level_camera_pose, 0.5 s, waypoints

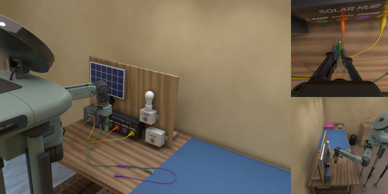R -186 735 1405, 7 99 8, 78 0 -63, 11. Base. Camera 809, 2 36 93, 100 -6 0
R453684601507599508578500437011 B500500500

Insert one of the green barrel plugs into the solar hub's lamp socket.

R449688612506599508583500444000
